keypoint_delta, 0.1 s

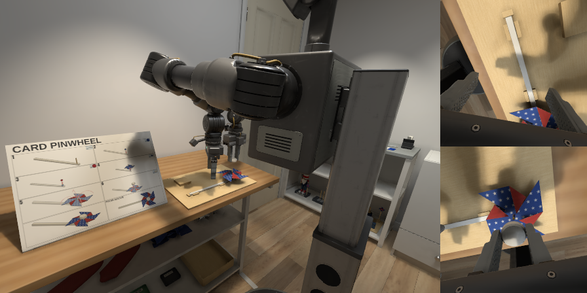R 80 331 922, 0 100 0, 76 0 64, 35. L -20 353 810, -1 100 -1, -18 0 98, 100. Base. Camera 458, 1 29 96, 100 -5 0

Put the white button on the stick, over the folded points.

R500510500507500507492500494 L500500500 B500500500
